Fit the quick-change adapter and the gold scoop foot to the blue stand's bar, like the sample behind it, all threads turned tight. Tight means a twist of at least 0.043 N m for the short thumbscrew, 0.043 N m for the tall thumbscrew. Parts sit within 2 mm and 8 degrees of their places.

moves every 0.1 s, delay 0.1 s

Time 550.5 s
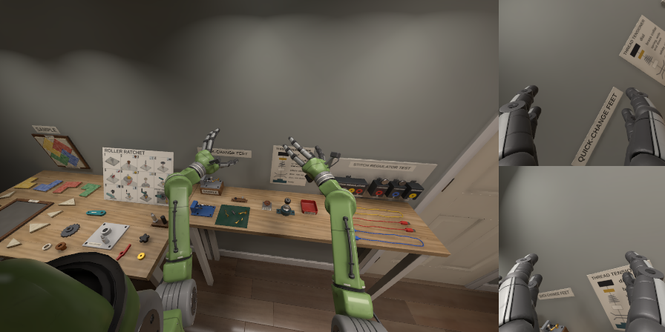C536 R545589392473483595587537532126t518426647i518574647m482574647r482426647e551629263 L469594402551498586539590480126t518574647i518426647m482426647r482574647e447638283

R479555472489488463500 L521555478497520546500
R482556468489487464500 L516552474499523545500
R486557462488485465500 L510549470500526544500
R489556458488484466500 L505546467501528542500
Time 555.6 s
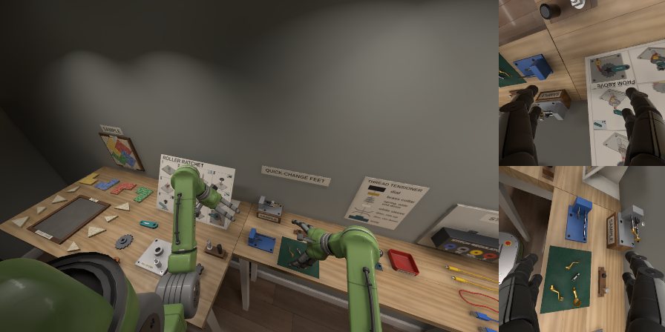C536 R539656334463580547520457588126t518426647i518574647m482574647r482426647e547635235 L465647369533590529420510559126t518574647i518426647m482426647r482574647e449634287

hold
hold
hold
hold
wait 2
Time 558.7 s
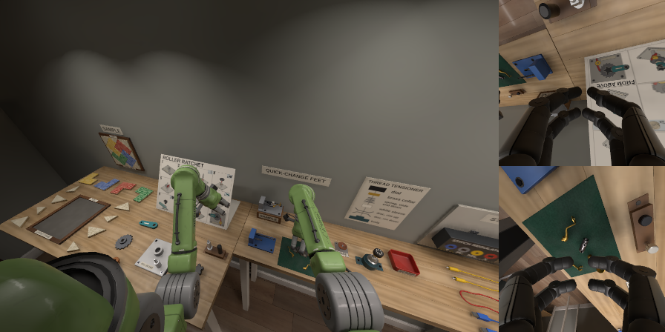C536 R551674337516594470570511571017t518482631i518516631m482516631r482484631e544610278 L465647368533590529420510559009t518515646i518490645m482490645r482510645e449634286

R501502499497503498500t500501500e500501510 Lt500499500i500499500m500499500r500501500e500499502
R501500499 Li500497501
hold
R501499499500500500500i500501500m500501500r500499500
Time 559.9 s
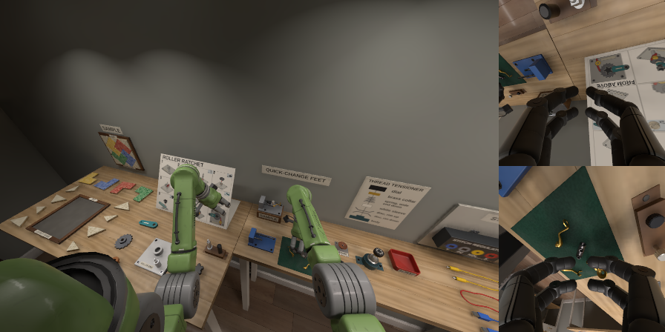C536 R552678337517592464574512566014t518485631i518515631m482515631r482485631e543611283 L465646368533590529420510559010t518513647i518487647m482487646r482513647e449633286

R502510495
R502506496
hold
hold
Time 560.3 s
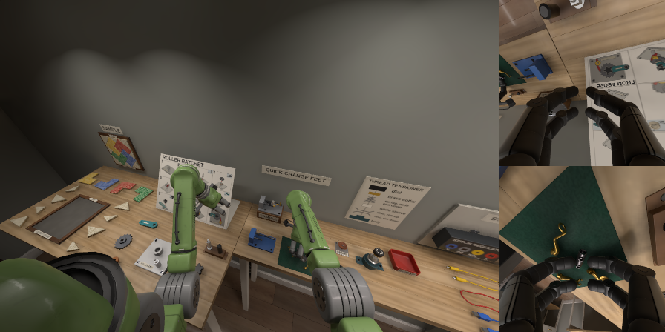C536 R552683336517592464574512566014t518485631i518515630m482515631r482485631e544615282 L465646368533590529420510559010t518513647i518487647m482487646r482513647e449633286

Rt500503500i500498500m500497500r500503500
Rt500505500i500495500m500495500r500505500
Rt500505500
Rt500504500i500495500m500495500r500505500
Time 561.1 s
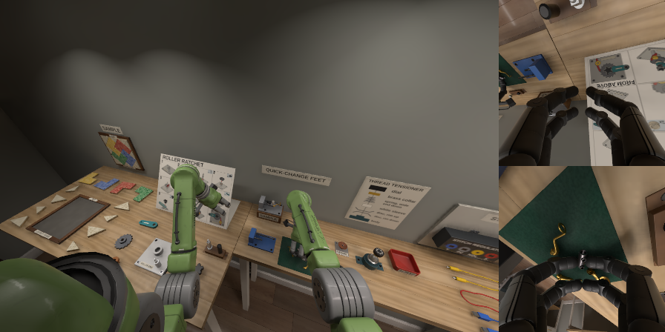C536 R552683336517592464574512566008t518488631i518512631m482507631r482493631e544615282 L465646368533590529420510559010t518513647i518487647m482487646r482513647e449633286

R500498498i500495498m500498498r500502498
R500492498t500504499
R500486499
R499480499501500500500e500492499
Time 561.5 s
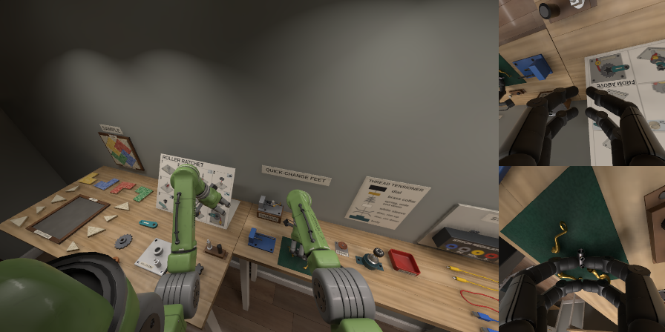C536 R552681336517592465574512566005t518489631i518511630m482507630r482493630e544614281 L465646368533590529420510559010t518513647i518487647m482487646r482513647e449633286

R496478499502498499500e497493497
R484480502505490497500e488499492
R471485505508483494500e479508487
R461492507510478492500
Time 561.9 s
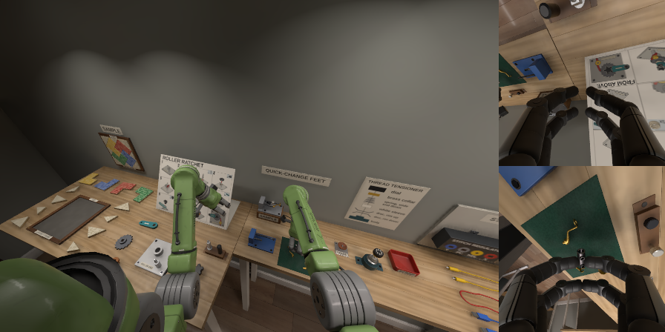C536 R548674337522593471568506573005t518490631i518511630m482507630r482493630e541612279 L465647368533590529420510559010t518513647i518487647m482487646r482513647e449633286

R457495509511476491500
R456497509512475491500
R458499509512475491500
R464501507510479493500
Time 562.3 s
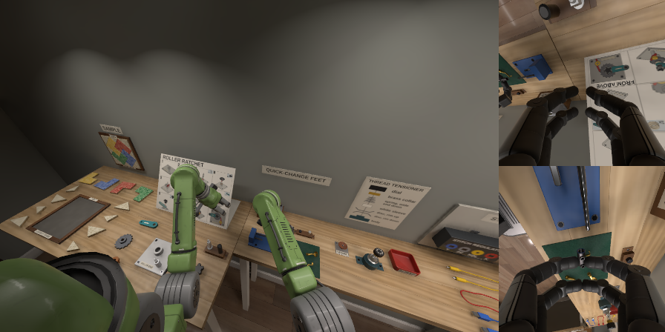C536 R531671342540592497539486591005t518490631i518511630m482507630r482493630e531619272 L465646369533590529420511559010t518513647i518487647m482487646r482513647e450633287

R470504506507485495500
R479506505504492498500t500502498i500496498
R486508504
R494506501
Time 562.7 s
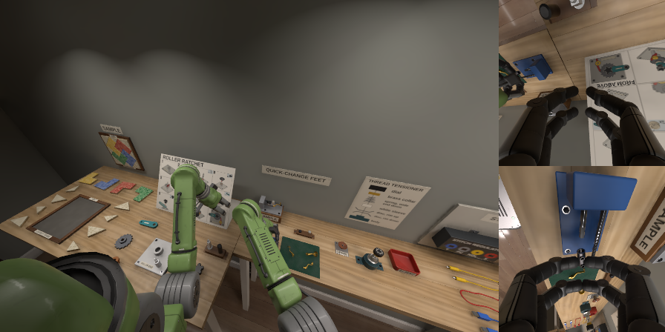C536 R519673346545589513520476595005t518490631i518511630m482507630r482493630e524625268 L465646369533590529420510559010t518513647i518487647m482487646r482513647e449633287

hold
hold
hold
R501499499501500500500
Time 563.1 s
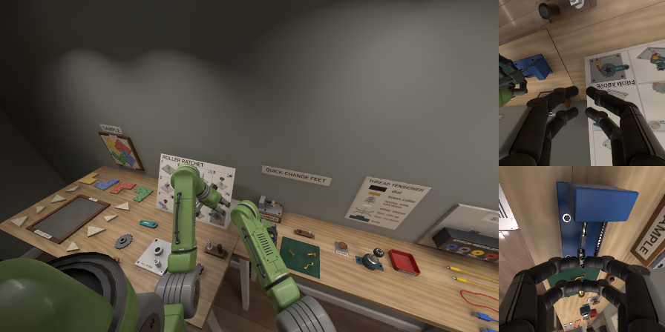C536 R519675346544589513520476595005t518489630i518511630m482507630r482493630e524625268 L465646368533590529420510559010t518513647i518487647m482487646r482513647e449633287

R500499499501501500500
R499501499501503502500
R498502499501506504500
R498502499502507504500
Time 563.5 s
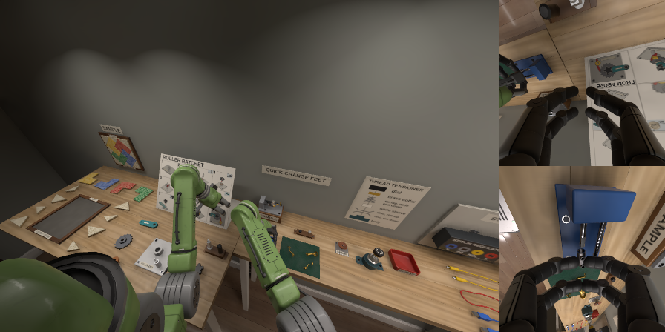C536 R518675346543589512523476594005t518489630i518511630m482507630r482493630e524625268 L465646369533590529420510559010t518513647i518487647m482487646r482513647e449633287

R497501499502506503500
R496500499501504502500
R495499500
R494499501
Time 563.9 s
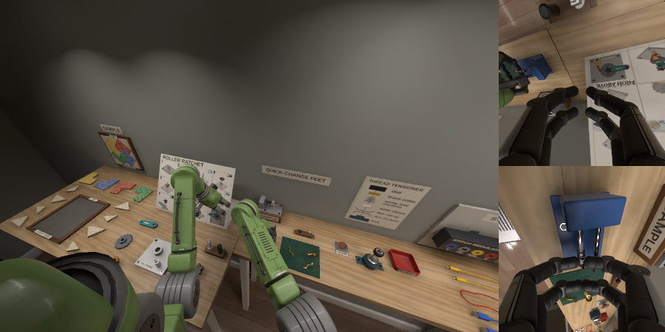C536 R516676346541591511532475592005t518489630i518511630m482507630r482493630e523624269 L465646369533590529420510559010t518513647i518487647m482487646r482513647e449633287

R494499501
R494499501
R495499501
R497499500
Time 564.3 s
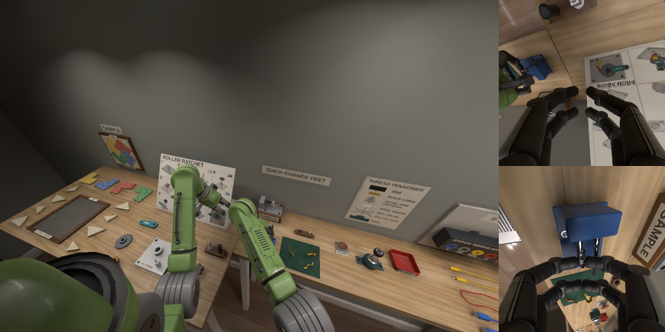C536 R514676347541591511531475592005t518489630i518510630m482507630r482493630e522623271 L465646369533590529420510559010t518513647i518487647m482487646r482513647e449633287

hold
hold
Rt500502499i500498499
Rt500501500i500499500m500499500r500501500
Rt500499500i500501500m500501500r500499500
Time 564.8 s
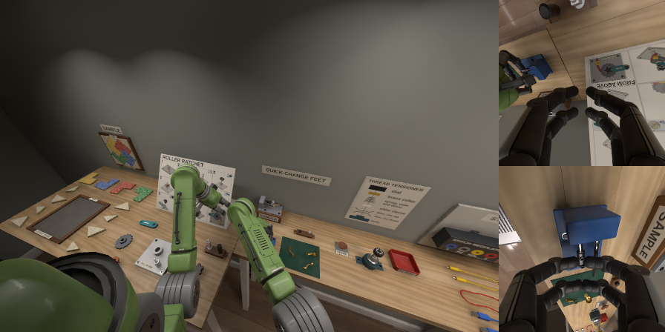C536 R513676347541591511531475592005t518489631i518510630m482507630r482493630e521622271 L465646369533590529420510559010t518513647i518487647m482487646r482513647e449633287

Rt500498500i500502500m500502500r500498500
Rt500497500i500503500m500502500r500498500
Rt500497500i500503500m500503500r500497500
Rm500505500r500495500
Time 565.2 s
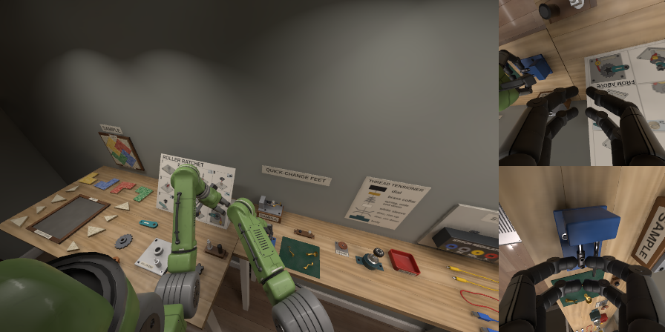C536 R513676347541591511531475592009t518487631i518512630m482508630r482492630e522622271 L465646369533590529420510559010t518513647i518487647m482487646r482513647e449633287

Rm500505500r500495500
hold
Rt500501500
R500499499
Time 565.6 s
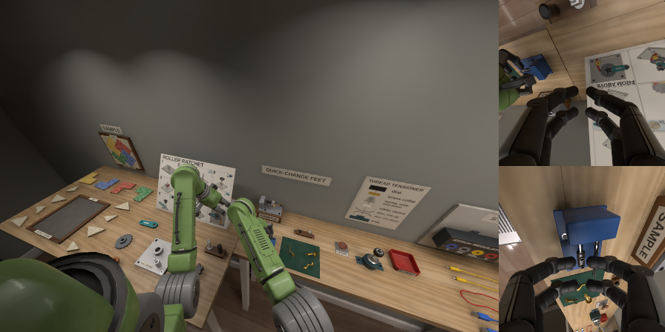C536 R513676347541591511531475592012t518485631i518514631m482513630r482487630e521622271 L465646369533590529420510559010t518513647i518487647m482487646r482513647e449633287

R498495498
R497491498500499501500
R498489498499498504500
R501489498497496509500e508500501 Le500499501
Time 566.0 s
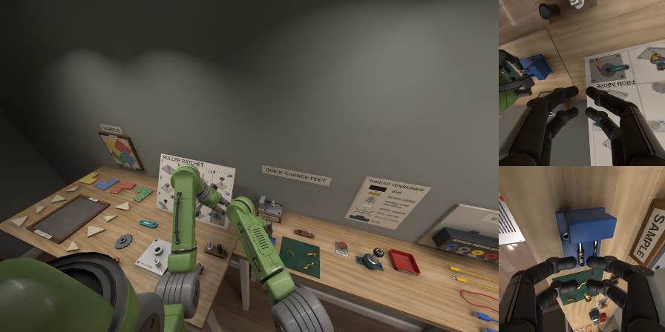C536 R512673347540591511531475592011t518486631i518514631m482514630r482486630e521622271 L465646369533590529420510559010t518513647i518487647m482487646r482513647e450633287

R504489499495493515500e514499502
R506488500493491518500e518495504
R505489500493491519500e517493507
R504490500493492517500
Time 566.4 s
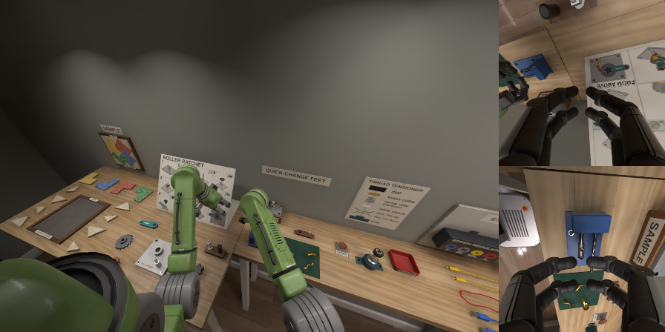C536 R513670347519598507525489596011t518486631i518514631m482514630r482486630e526621271 L465647369533590529420511559010t518513647i518487647m482487646r482513647e449633286

R503492500495494514500
R502493500497496510500
R501496499498498505500
hold
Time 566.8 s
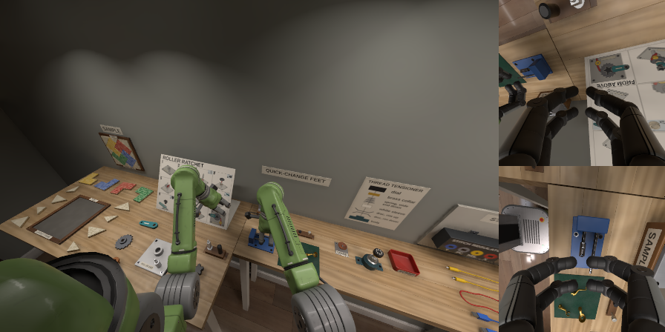C536 R513667348501600501518499598011t518486631i518514631m482514630r482486630e532619273 L465647369533590529420510559010t518513647i518487647m482487646r482513647e449633286

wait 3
R501500499
hold
R501500498
R501500498
hold
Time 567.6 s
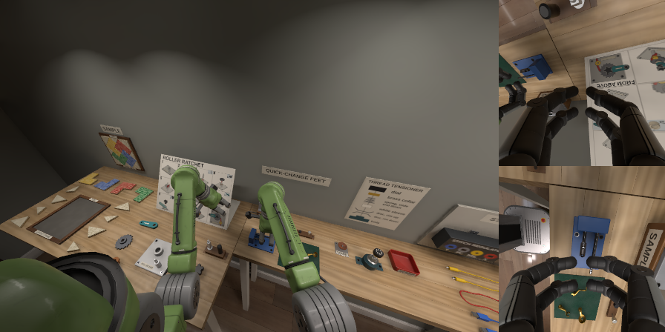C536 R513667347500600500518500598011t518486631i518514631m482514630r482486630e532619273 L465647369533590529420510559010t518513647i518487647m482487646r482513647e449633286

hold
R504499501500494500500t500496500i500503500m500504500r500496500
R508499503500488501500
R512499505501480501500t500497500i500503500m500503500r500497500
R515500507501473501500
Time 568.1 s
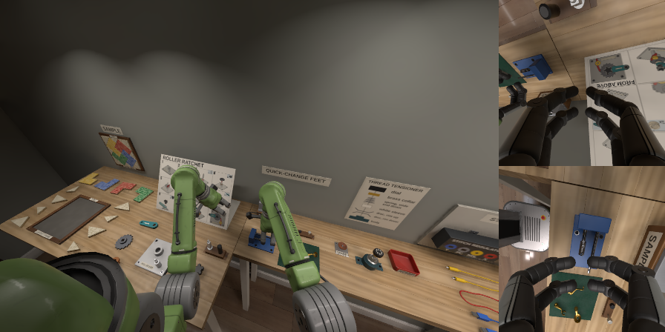C536 R514667348500600500510500599016t518484631i518516631m482516630r482484630e533619274 L465647369533590529420510559010t518513647i518487647m482487646r482513647e449633286

R518500509501466501500
R521499512501461501500
R521499512501459500500
R521499512501458500500
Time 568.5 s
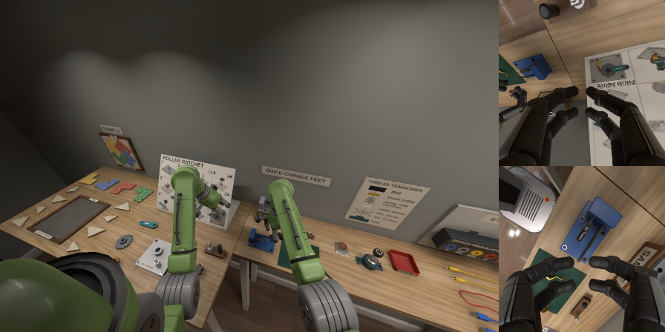C536 R521668353498600501465498594018t518483631i518517631m482517630r482483630e536620277 L465647369533590529420510559010t518513647i518487647m482487646r482513647e449633286

R519500510502457500500e508506512 Le500499501
R519500510502457501500
R518500509502457501500
R518498509502457501500
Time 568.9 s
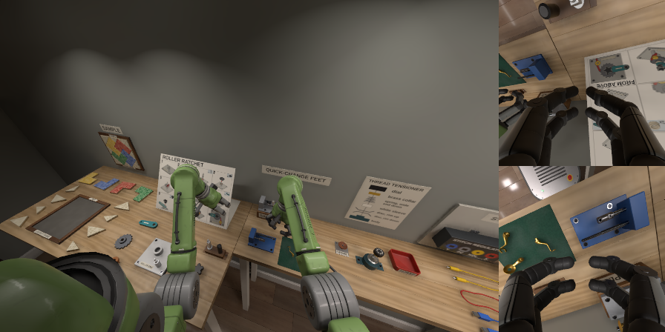C536 R529667358497600501418497557018t518483631i518517631m482517630r482483630e539621282 L465646368533590529420511559010t518513647i518487647m482487646r482513647e449632286

R517500507503458500500
R517500506503458500500
R517500505503457500500
R517499505503457500500
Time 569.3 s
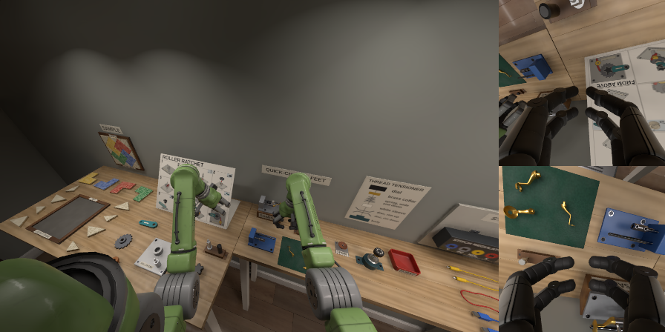C536 R536667361495600502400495500018t518483631i518517631m482517630r482483630e542621285 L465646368533590529420510559010t518513647i518487647m482487646r482513647e449632286

R518500504504458500500
R518500503504458500500
R518501501504458500500
R518501501504459500500
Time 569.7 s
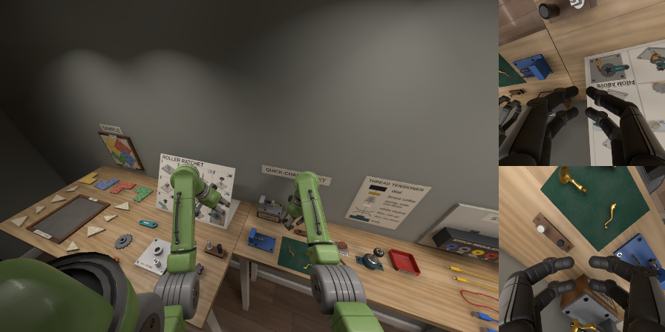C536 R543667364493600503418496443018t518483631i518517631m482517630r482483630e546622287 L465646368533590529420510559010t518513647i518487647m482487646r482513647e449632286

R516508500503465500500
R513514500503472500500
R507517499502484500500
R503515498
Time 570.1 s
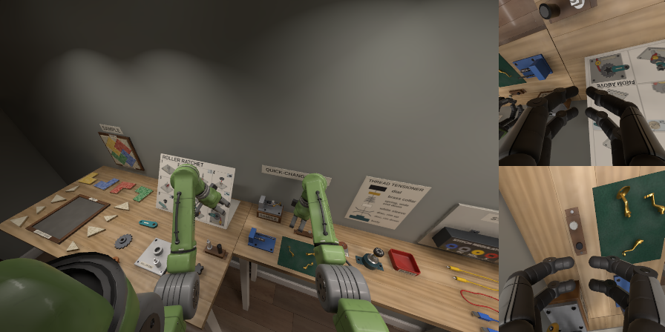C536 R549671365491600503456499410018t518483631i518517631m482517630r482483630e549624287 L465646368533590529420510559010t518513647i518487647m482487646r482513647e449632286

R500509498
hold
hold
hold
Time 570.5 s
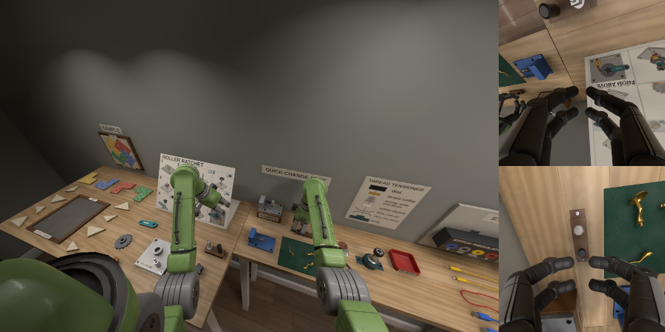C536 R550675365491600504461500408018t518483631i518517631m482517630r482483630e550626286 L465646368533590529420510559010t518513647i518487647m482487646r482513647e449632286

hold
R500506499500500499500
R500512499
R500515498
R500512498
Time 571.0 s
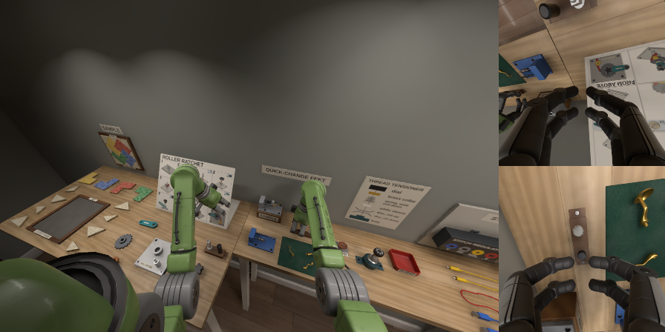C536 R550678365492600503461500408018t518483631i518517631m482517630r482483630e549626286 L465646368533590529420510559010t518513647i518487647m482487646r482513647e449632286

R501507499
R501502499
hold
hold
hold
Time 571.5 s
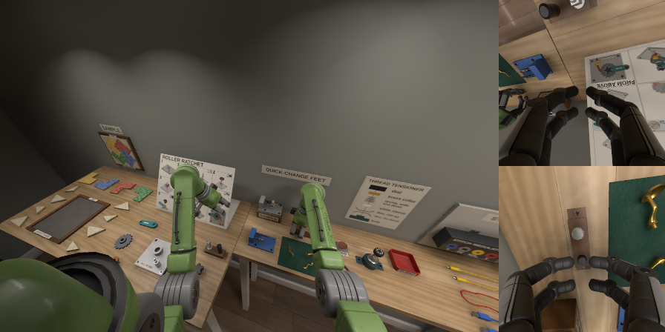C536 R550681365492600503461500408018t518483631i518517631m482517630r482483630e549627286 L465646368533590529420510559010t518513647i518487647m482487646r482513647e449632286

hold
hold
R499498498
hold
R500499499
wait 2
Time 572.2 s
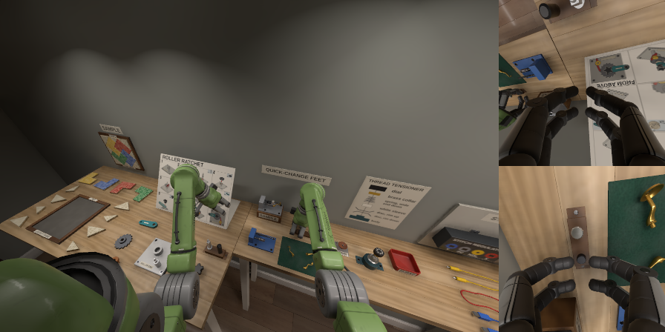C536 R549681365492600503461500408018t518483631i518517631m482517630r482483630e549627286 L465646368533590529420510559010t518513647i518487647m482487646r482513647e449632286

Rt500506500i500495500m500495500r500505500
hold
Rt500506500i500495500m500495500r500505500
Rt500504500i500495500m500495500r500505500
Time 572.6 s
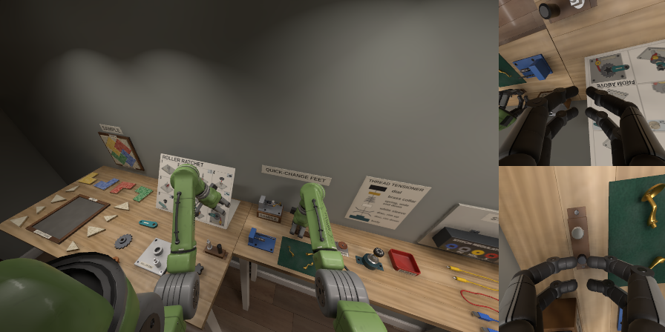C536 R550681365492600503461500408009t518488631i518514631m482513631r482487630e549627286 L465646368533590529420510559010t518513647i518487647m482487646r482513647e449632286

Rt500498500i500499500m500495500r500505500
Rm500495500r500505500
Ri500500499m500495500r500505500
Rt500500499i500499500m500498500r500502500
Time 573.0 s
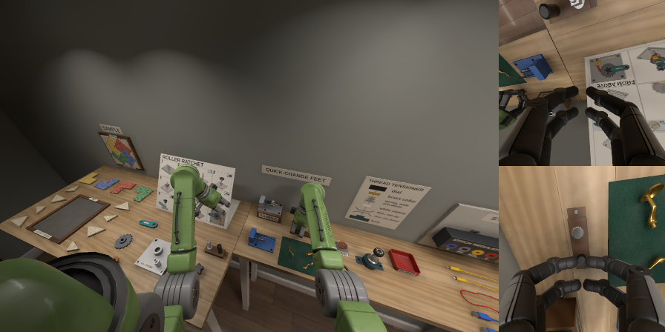C536 R550681365492600503461500408009t518487631i518513631m482508631r482492631e549627286 L465646368533590529420510559010t518513647i518487647m482487646r482513647e449632286

Rt500503498i500496498m500498498r500502498
Rt500504498i500494497m500496497r500504497
hold
Rt500504499i500494498
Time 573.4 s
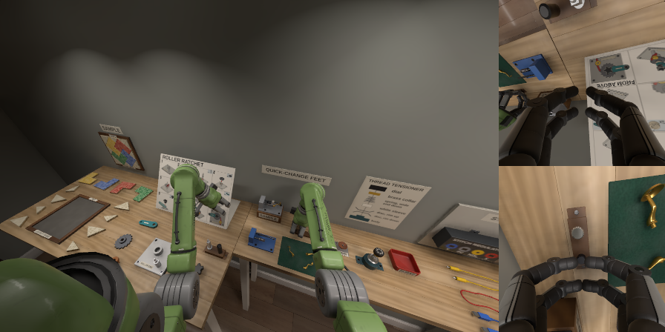C536 R550681365492600503461500408007t518488630i518511630m482506630r482494630e549627286 L465646368533590529420510559010t518513647i518487647m482487646r482513647e449632286

R500497498i500493497m500495497r500505497
R500492498t500505498i500492497
R500485499t500506497i500491496m500493497r500507497
R500478499
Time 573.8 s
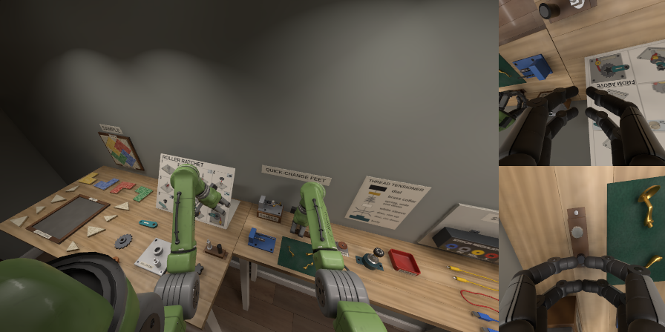C536 R549679365492600504461500408006t518488631i518511631m482506629r482494629e549627286 L465646368533590529420510559010t518513647i518487647m482487646r482513647e449632286

R496473497500501500500
R488470495500502500500
R476474493500504500500
R462484491499507500500
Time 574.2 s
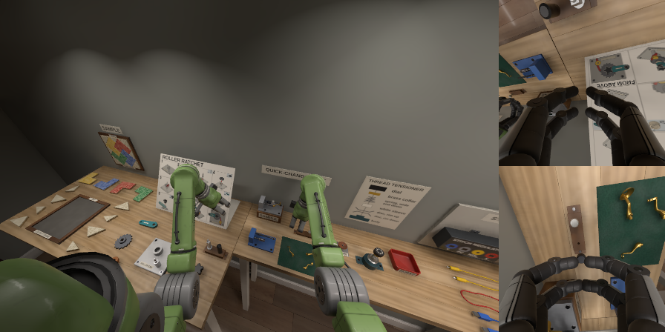C536 R546668364493600504459501409006t518489631i518511631m482506630r482494630e548625286 L465646368533590529420510559010t518513647i518487647m482487646r482513647e449632286

R453495488499508500500
R449499488499509500500
R449500488500509500500
R449500488500509501500
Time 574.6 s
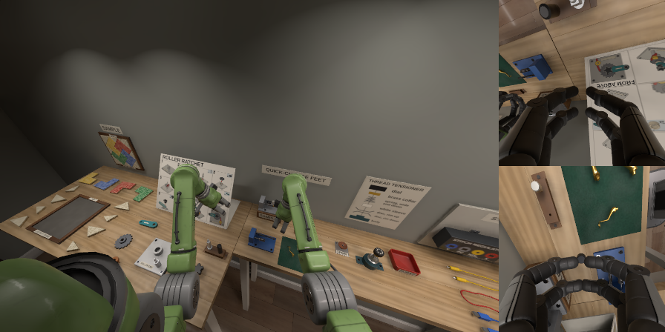C536 R527666360494600504448500415006t518489631i518511631m482506630r482494630e540625283 L465646368533590529420510559010t518513647i518487647m482487646r482513647e449632286

R453501488500508501500
R459502489500507500500
R468505491499505500500
R479508494
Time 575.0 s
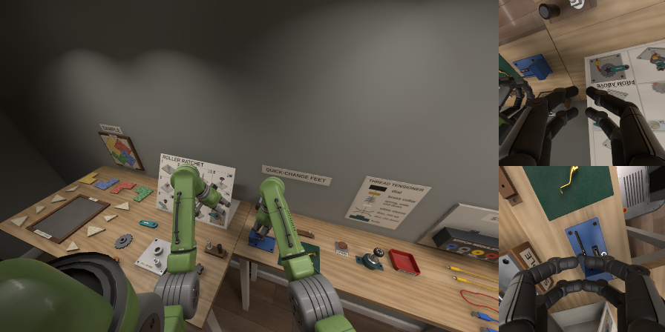C536 R508667356494600505439500421006t518489631i518511631m482506630r482494630e531625281 L465646368533590529420510559010t518513647i518487647m482487646r482513647e449632286

R489507496
hold
hold
R501499499
